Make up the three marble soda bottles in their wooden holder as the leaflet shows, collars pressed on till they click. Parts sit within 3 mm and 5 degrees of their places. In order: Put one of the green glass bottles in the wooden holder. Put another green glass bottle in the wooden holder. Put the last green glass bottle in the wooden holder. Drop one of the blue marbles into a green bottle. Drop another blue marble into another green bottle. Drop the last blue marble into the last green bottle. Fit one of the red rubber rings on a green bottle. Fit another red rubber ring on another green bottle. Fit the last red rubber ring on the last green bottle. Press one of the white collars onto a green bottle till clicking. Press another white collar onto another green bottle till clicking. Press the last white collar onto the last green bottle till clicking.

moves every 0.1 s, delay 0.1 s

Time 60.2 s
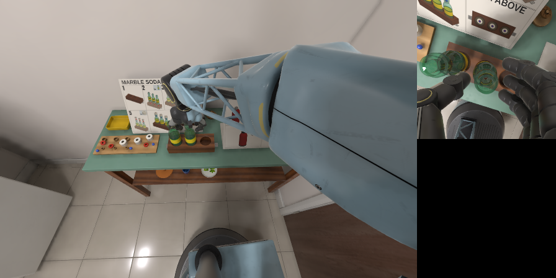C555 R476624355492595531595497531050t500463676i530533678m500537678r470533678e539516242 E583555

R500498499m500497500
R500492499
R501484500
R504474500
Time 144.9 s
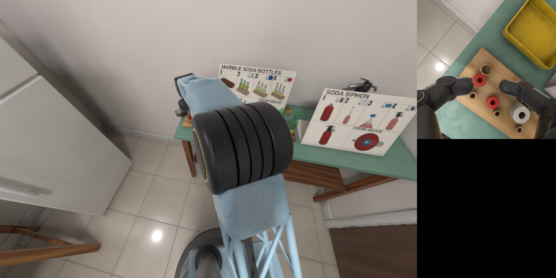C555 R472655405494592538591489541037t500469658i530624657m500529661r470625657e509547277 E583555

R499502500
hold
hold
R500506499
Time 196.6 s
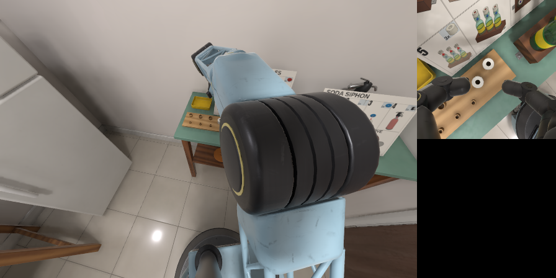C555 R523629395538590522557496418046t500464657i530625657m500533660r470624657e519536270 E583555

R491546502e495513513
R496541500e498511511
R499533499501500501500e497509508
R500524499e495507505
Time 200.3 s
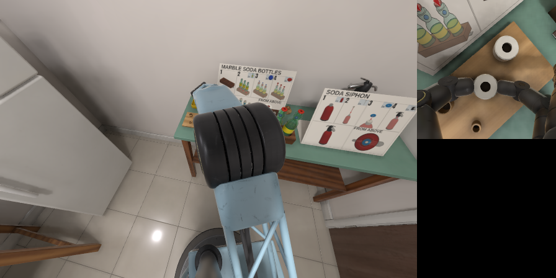C555 R519664396538590522557497418028t500471657i530607670m500523659r470607670e509549279 E583555

R501483499i500494503r500492505
R506473497r500493503
R512465496t500518491i500496502
R520458494i500495502r500497501
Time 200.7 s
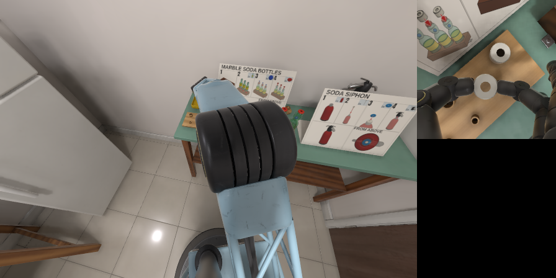C555 R521656395538590523557497418028t500471657i530601674m500523659r470597675e510546277 E583555

R525455491500499500500
R528454490
R528454490499499500500i500497501r500499501
R528454491499499500500
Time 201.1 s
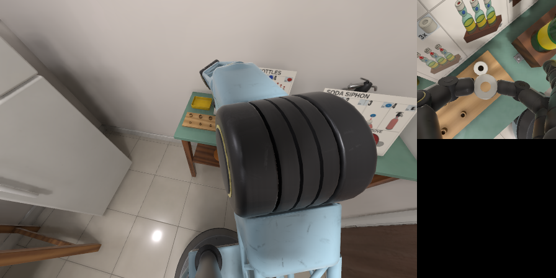C555 R532636392537590524558497418028t500472657i530596676m500523659r470596676e517536269 E583555

R529453491e523481482
R529454490500499500500e525482482
R530456490e523484481
R533462487500499500500e516485480
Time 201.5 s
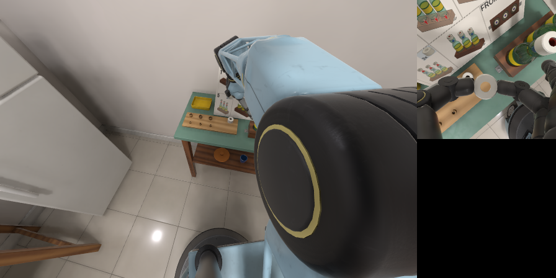C555 R544616388537590524559497420028t500472657i530594676m500523659r470595677e526527260 E583555

R539470483499499500500e513485479
R544484479499498500500
R547497477500498500500
R546508475
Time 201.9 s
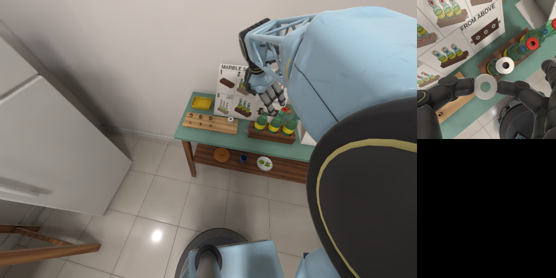C555 R565607379536590525562497421028t500472657i530594676m500523659r470595677e535519249 E583555

R542513476500499500500
R536514480
R529513484500499500500
R519510489
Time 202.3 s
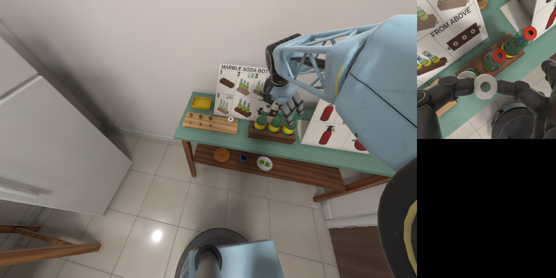C555 R580612370536590526563497422028t500472657i530594676m500523659r470595677e540516243 E583555

R512508493
R505505497
hold
hold
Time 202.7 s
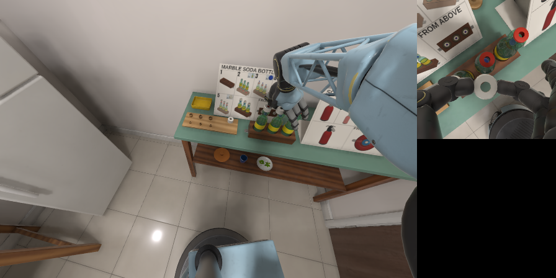C555 R584615368536590526563497422028t500472657i530594676m500523659r470595677e541516242 E583555

hold
R505500503
R511501507
R515502511
R515501512
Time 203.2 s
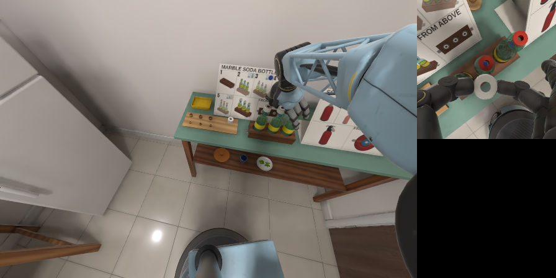C555 R587615370536590525563497422028t500472657i530594676m500523659r470595677e543518245 E583555

R513501510500499500500
R510503507
R505505504
R501507501
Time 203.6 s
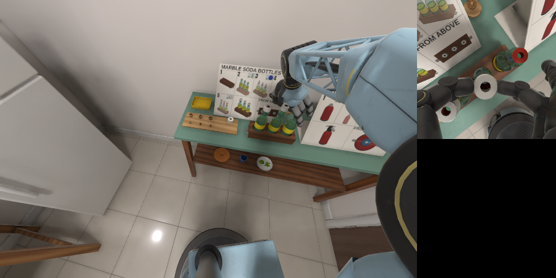C555 R592616374536590525564497423028t500472657i530594676m500523659r470595677e545520249 E583555

R500508500
R500507500
R500504500
hold
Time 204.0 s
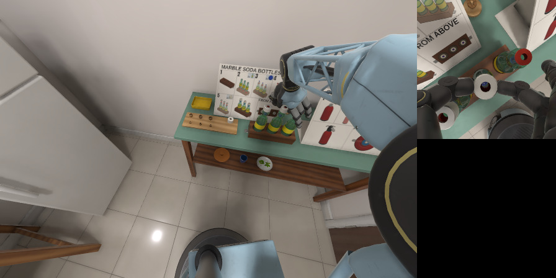C555 R592619374536590526564497423028t500472657i530594676m500523659r470595677e545520249 E583555

R500500499
hold
hold
R500501500
R500504500
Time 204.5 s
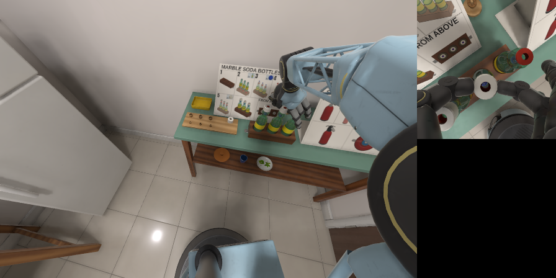C555 R592620375536590526564497423028t500472657i530594676m500523659r470595677e545520250 E583555

R500505500
R500505499
R500507499
R500508500
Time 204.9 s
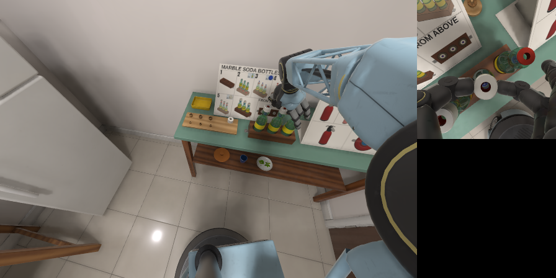C555 R592621375536590526564497423028t500472657i530594676m500523659r470595677e545521250 E583555

R501510500
R501512500
R501514500
R501515500
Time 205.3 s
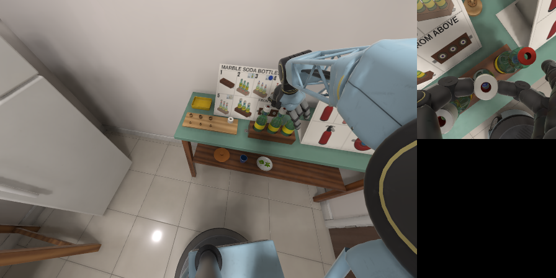C555 R592622375536590526564497423028t500472656i530594676m500524658r470595677e545521251 E583555

R500500500500500500500
R500500500
hold
hold
